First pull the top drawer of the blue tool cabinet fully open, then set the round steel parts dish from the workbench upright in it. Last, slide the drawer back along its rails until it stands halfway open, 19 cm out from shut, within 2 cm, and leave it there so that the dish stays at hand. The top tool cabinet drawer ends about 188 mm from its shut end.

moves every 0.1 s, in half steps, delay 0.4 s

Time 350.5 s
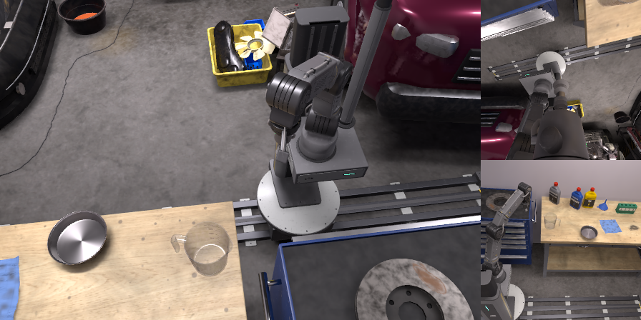C555 R524684383500600500401500489040e562679447

hold
B500498502
B500493508
B500485515
B500478523
B499471531
B498464538
B497457543
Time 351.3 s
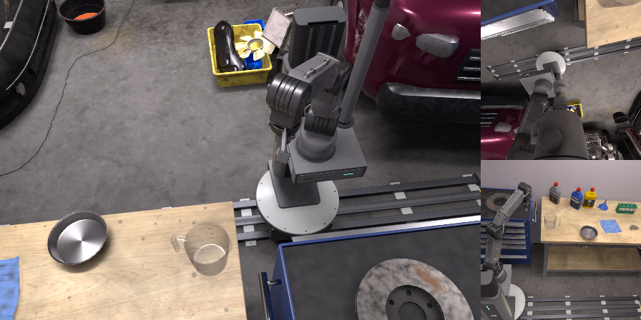C555 R523684382500600500401500486040e560679447

B495451548
B493446554
B490442558
B486439562
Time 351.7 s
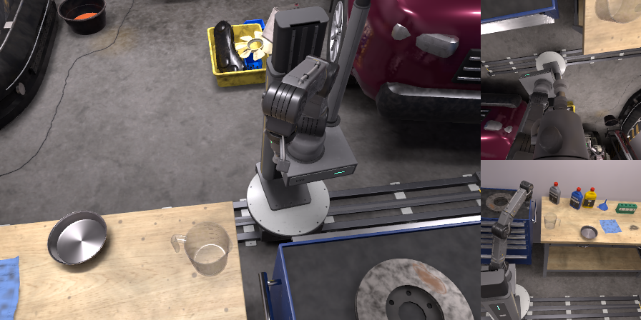C555 R520684375500600500403500475040e550679444

B483437565
B479436566
B475435566
B472436566
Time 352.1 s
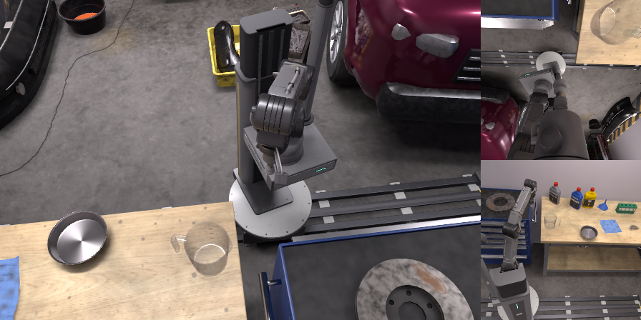C555 R515684368500600500409500458040e532679441

B469440566
B468444564
B467447561
B466453557
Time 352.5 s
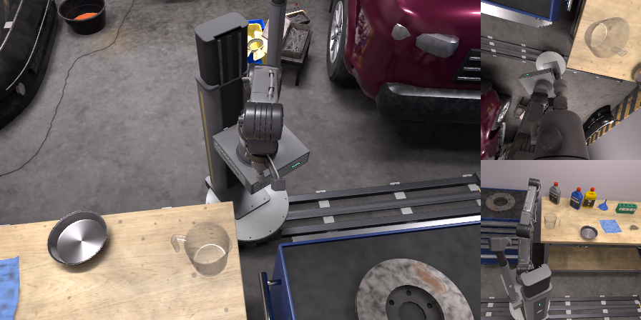C555 R508684364500600500419500441040e510679439

B467459553
B469464548
B472470543
B476475536
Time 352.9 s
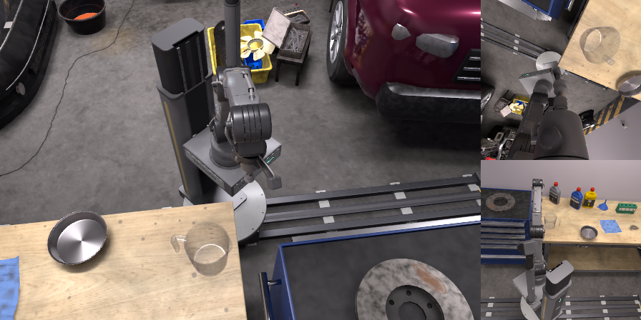C555 R502684365500600500432500426040e490679439

B480481529
B484487522
B489491515
B495496507
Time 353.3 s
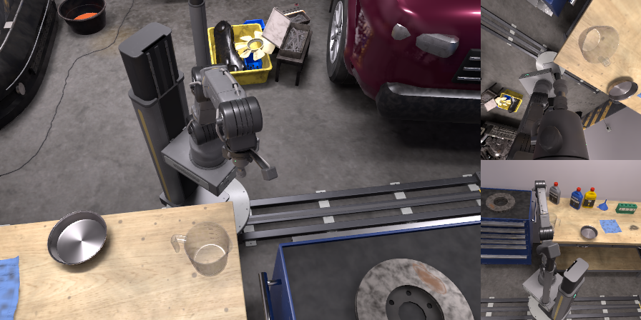C555 R499684368500600500443500418040e476679439

hold
hold
hold
hold
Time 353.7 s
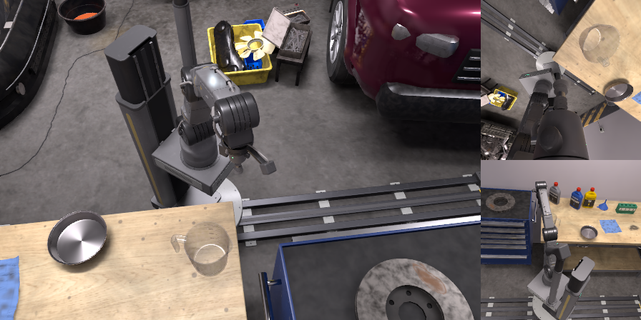C555 R497684370500600500447500415040e471679440

hold
R508508498500498500500
R519518497500494500500
R533532495500490500500
R545546491500488500500
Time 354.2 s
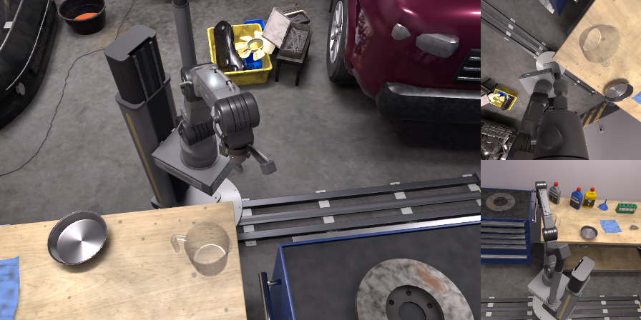C555 R498684370500600500447500415040e471679440

R559560488500484500500
R567570486500482500500
R572574486500480500500
R573572486499480498500
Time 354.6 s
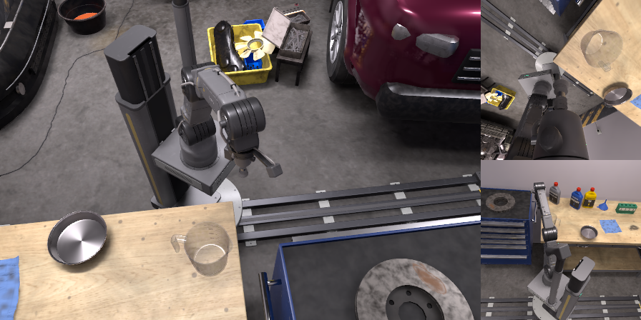C555 R503689369500600500452500413040e473679441

R573572486499480498500
R572574486500480500500
R572574486500478500500
R572574486500480500500
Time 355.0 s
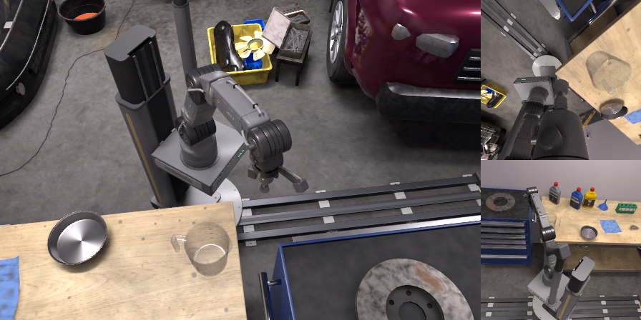C555 R518705366500600500465500406040e478681438

R572572486499480498500
R573574486499480498500
R572572486500480500500
R570572487500480500500
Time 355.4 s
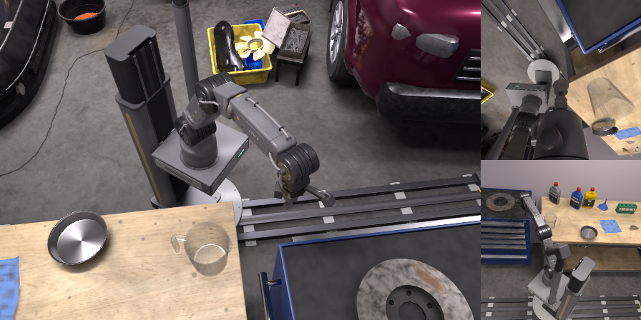C555 R534721362500600501480500402040e486687432

R561566487499482498500
R548558489499486498460
R530552494497492499500
R513548496
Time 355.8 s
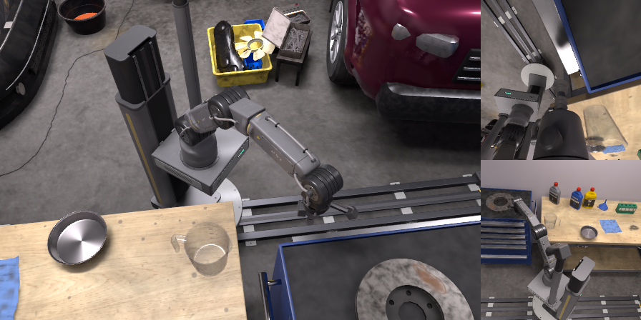C555 R550738359500600501495501400040e496696425

R504536498500500500500
R501528497
R500522500
R500518500
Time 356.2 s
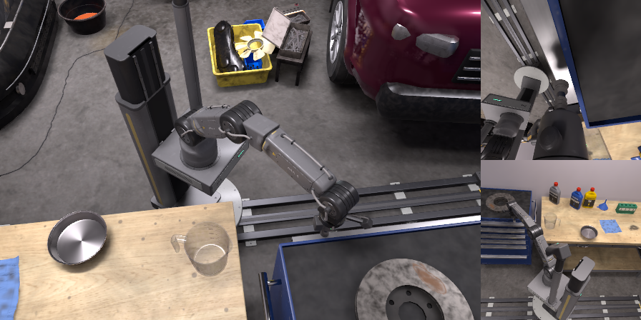C555 R559751357500600500504500400040e500701422

hold
hold
R499516507
R497518517
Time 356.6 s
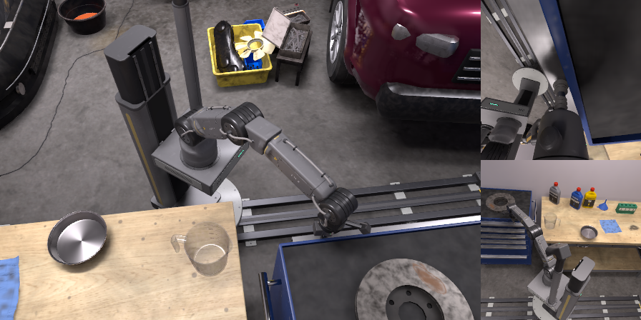C555 R559756357500600500504500400000e501702422

R496518529
R495516538
R493512553
R491510567
R489508586
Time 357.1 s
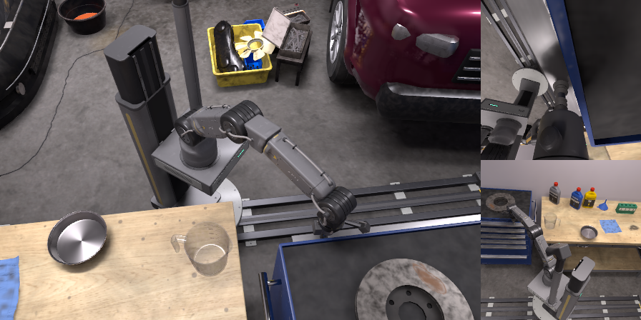C555 R559756359500600499504499400000e500699424

R488506600
R485506608
R486506610
R486506610
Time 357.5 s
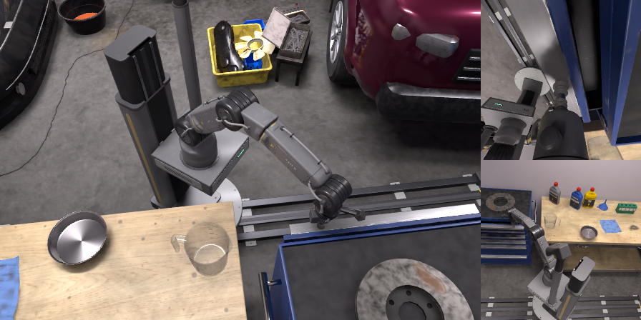C555 R558757371501600499504499400000e495690433

R486506610
R486506610
R487506607
R487506607
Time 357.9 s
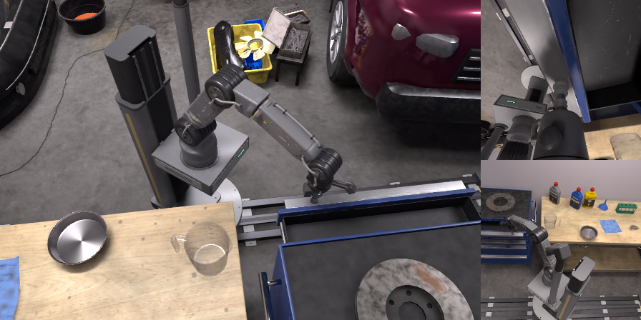C555 R555757394500600499503499400000e487682446

R487504607
R487504607
R487504603
R488504589
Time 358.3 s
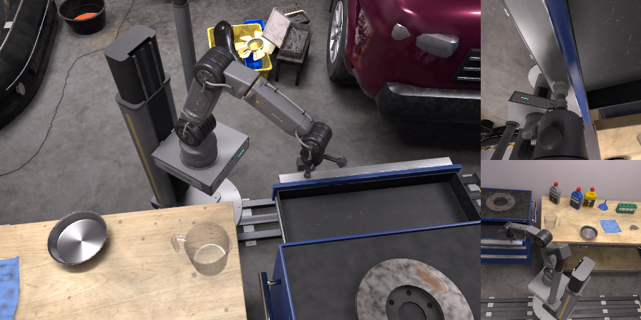C555 R552757417500600499503499400000e478677456

R491504572
R494504550
R496504536
R497504526
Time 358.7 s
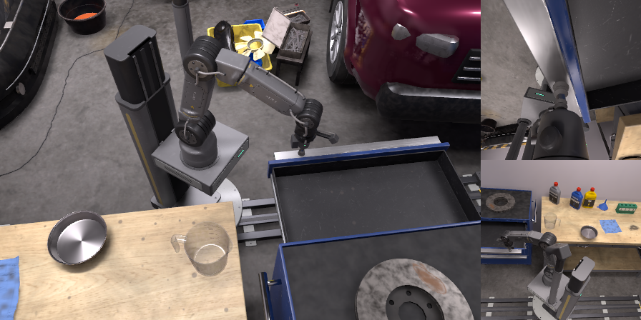C555 R550757439500600500503500400000e471675463

R498504519
R498504510
hold
hold
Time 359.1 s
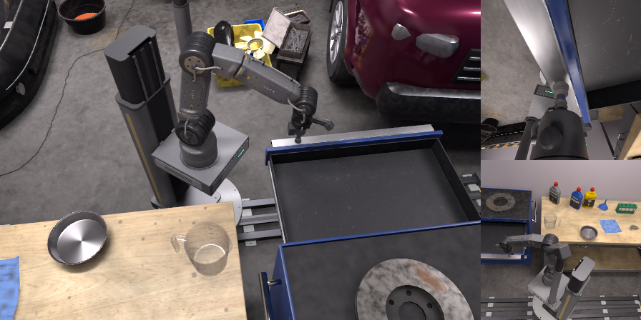C555 R549757449500600500503500400000e469674464

R499504507500498500530
hold
hold
hold
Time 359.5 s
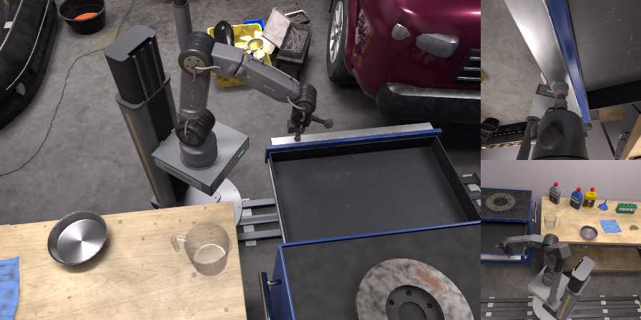C555 R549757450500600500503500400000e469674465

hold
R499502503
R499496503500502500500
R499486503500506500500
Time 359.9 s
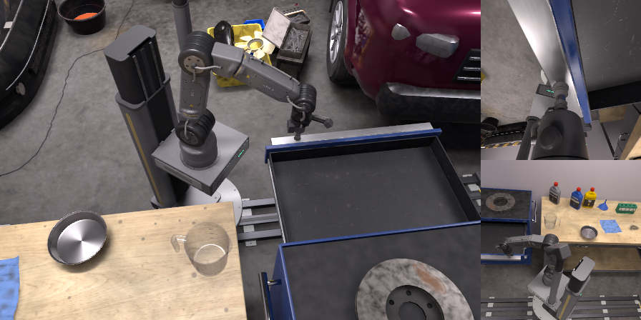C555 R549757451500600500504500400040e469674465

R498466501500510500500
R499442498500516500500
R488428486500522500500
R472424467498528501500
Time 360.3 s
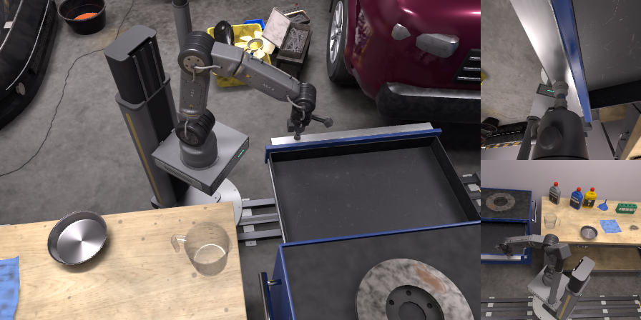C555 R549756451500600500502500400040e468674465

R455438446500530500500
R441468431501530502500
R432490422501530502500
R428498420500530500500
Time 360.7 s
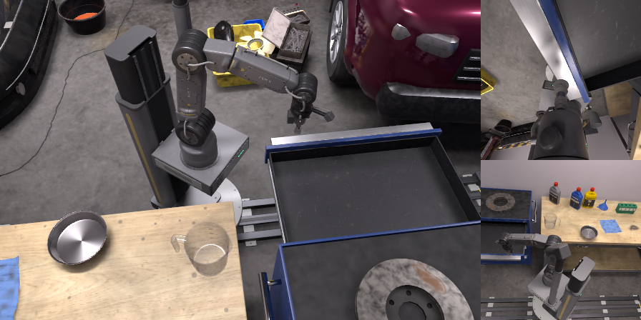C555 R545741448500600500486500401040e462674467

R428500420498530501500
R430500419498530501500
R429502421500530500500
R426502423500530500500
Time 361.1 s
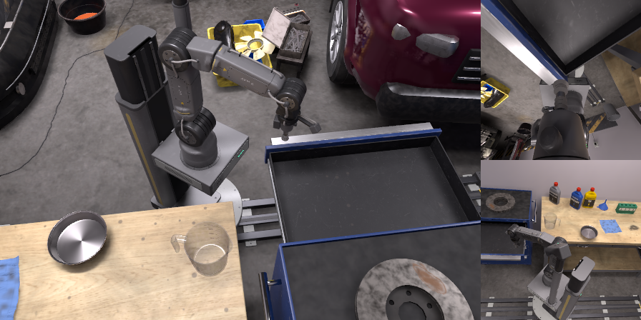C555 R531736431501600501463501407040e453674470

R421500428499530503500
R418500434499530503500
R415502438500530500500
R412502441500530500500
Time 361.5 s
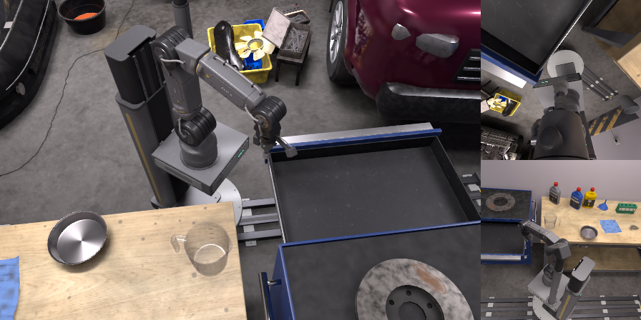C555 R515737414501600500443501418040e450674471

R409502447498530501500
R405502454498530501500
R402502457500530500500
R401502463500530500500
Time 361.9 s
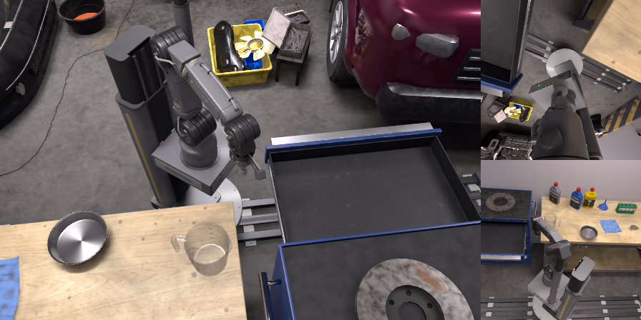C555 R495737400500600501425501433040e449674472

R399502468499530503500
R398502471499530503500
R399502472500530500500
R398502475500530500500
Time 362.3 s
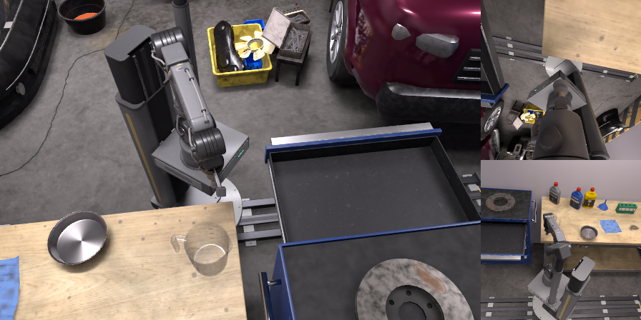C555 R474737390501600500412501453040e448674473

R398504475499530503500
R397504473499530503500
R397502473500532500500
R397502473500530500500
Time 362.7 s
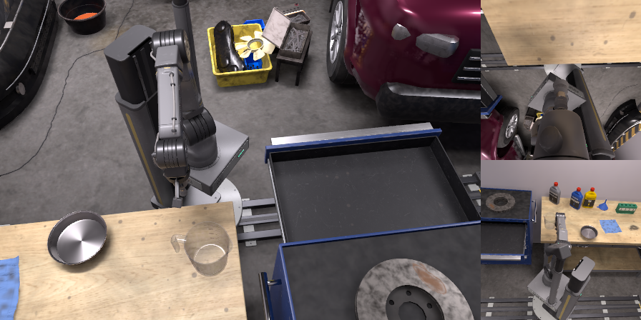C555 R450738385501600500403501474040e449674471

R397504473498530501500
R398504475498530501500
R396502476501530502500
R397502473501530502500
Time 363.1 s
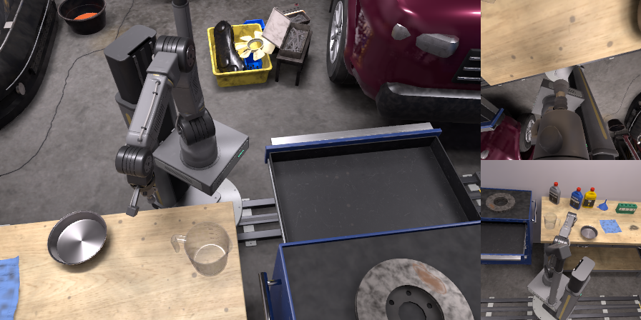C555 R427738379501600500400501498040e454674461

R405504476500528500500
R417504481498524501500
R436502485498518501500
R461500488500512500500
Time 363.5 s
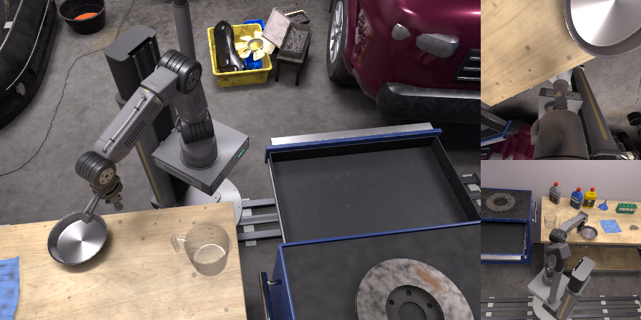C555 R404739373500600501402500521040e457677442

R479502495500506500500
R490500498
R497500499498502501500
hold
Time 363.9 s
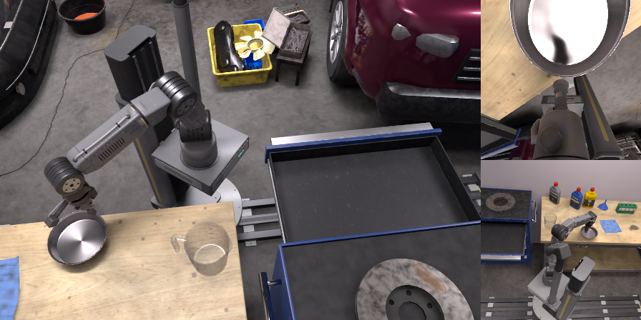C555 R390739370501600500406501535040e453683429

R500500500501500502500
hold
hold
R496506493
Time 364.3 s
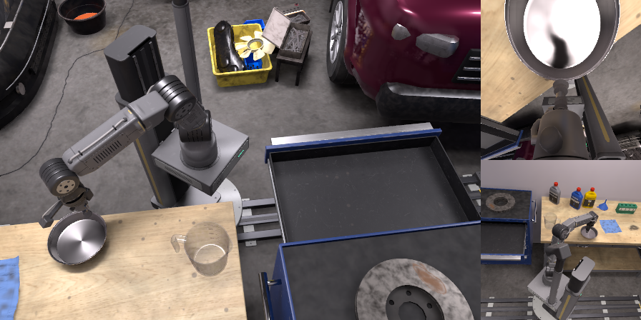C555 R389740370500600499407500537040e453683429

R490514485
R481524476
R475532468
R470540459
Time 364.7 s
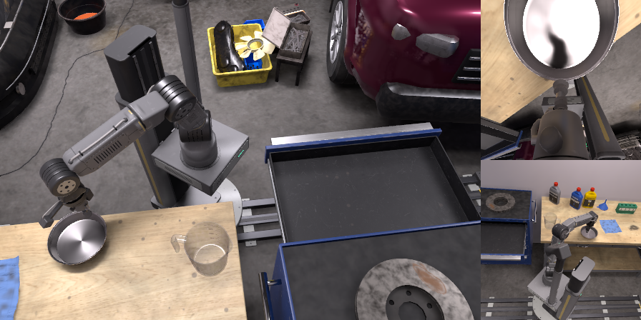C555 R388740369500600500407500536040e453684428

R470546459499500498460
R478546471
R487544484
R494536492
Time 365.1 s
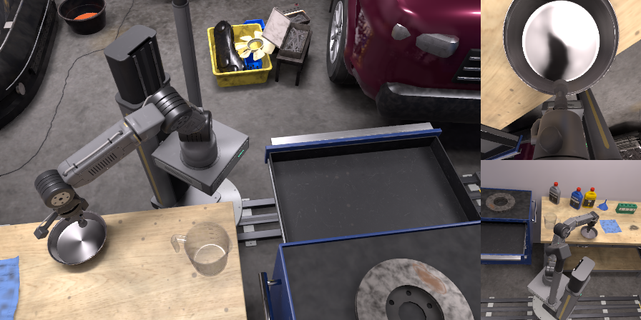C555 R383747362500600500407500536040e449689419

R498526496
R500520500
R500516500
R500508500
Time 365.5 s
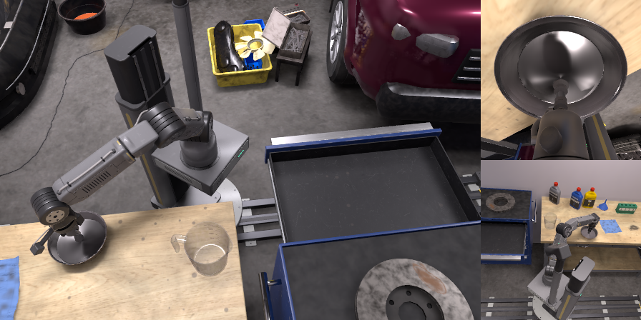C555 R379756358501600500407500536000e445694413

R500508500
hold
hold
R500496500500496500500
R501482502500492500500
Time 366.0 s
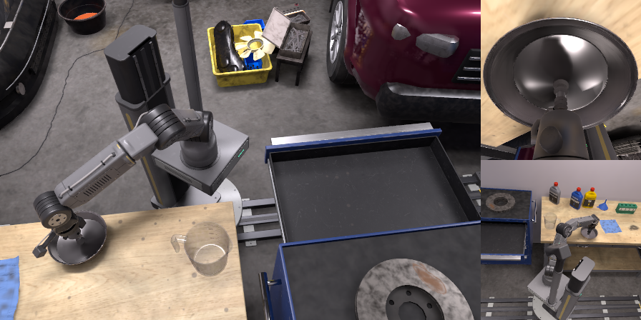C555 R379759358500600500407500536000e446695413

R503458505500488500500
R507438510500486500500
R517422516500480500500
R533416526500474500500
R558430536500472500500
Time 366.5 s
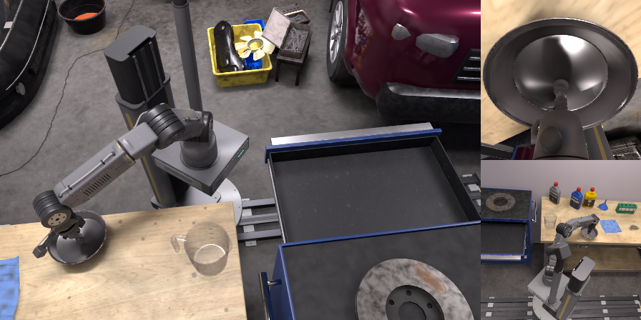C555 R380755358500600500405500531000e446694414

R579454541500472500500
R591476544500472500500
R598492543502472499500
R599498542502470499500
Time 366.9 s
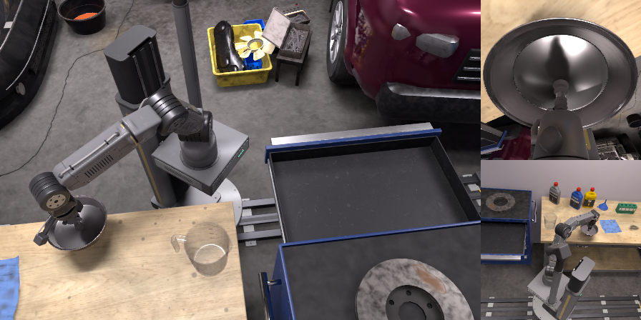C555 R388739364500600500401500513000e450685425

R599498542500470500500
R598498545500472500500
R599498542502472499500
R599498542502470499500
